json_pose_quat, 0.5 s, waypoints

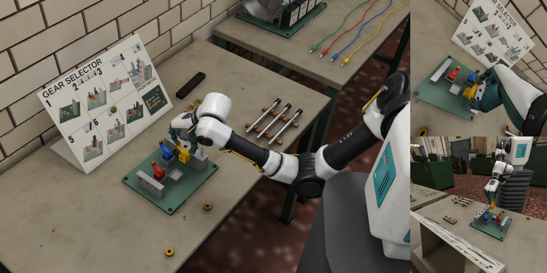R 521 -294 1004, -1 0 -100, 86 -52 -1, 33, tips 15 13 124, 14 78 125, 6 45 63, -10 42 56, -22 42 51. Base. Camera 342 569 1954, 9 -69 -72, -99 -14 1
{"arm": {"position": [0.521, -0.294, 1.004], "rotation": [0.001, -0.870, -0.492, 0.005], "gripper": 0.033, "thumb": [0.015, 0.013, 0.124], "index": [0.014, 0.078, 0.125], "middle": [0.006, 0.045, 0.063], "ring": [-0.010, 0.042, 0.056], "little": [-0.022, 0.042, 0.051]}, "base": [0.000, 0.000, 0.000]}

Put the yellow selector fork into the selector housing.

{"arm": {"position": [0.546, -0.271, 0.966], "rotation": [0.001, -0.867, -0.498, 0.002], "gripper": 0.018, "thumb": [0.016, 0.037, 0.120], "index": [0.017, 0.056, 0.121], "ring": [-0.011, 0.042, 0.056], "little": [-0.021, 0.042, 0.051]}}
